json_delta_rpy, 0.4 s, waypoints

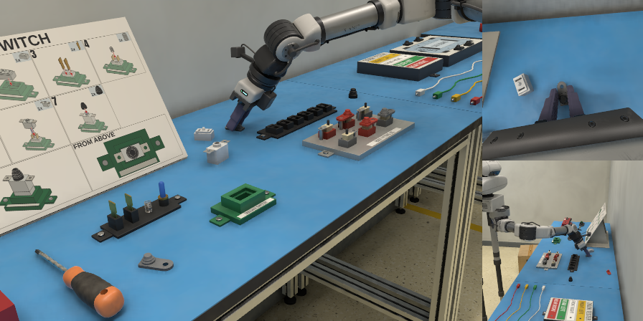R 829 72 16, 53 15 -83, 25 -97 -1, 19. Base. Camera 76 815 379, 65 -65 -40, -72 -69 -6

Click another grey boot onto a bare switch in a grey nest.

{"arm": {"position": {"x": -0.9, "y": -0.6, "z": 15.0}, "rotation": {"roll": 0.0, "pitch": -0.1, "yaw": 0.1}, "grip": 0.14}, "base": {"forward": -0.5, "left": 0.0, "turn_left": 0.0}}
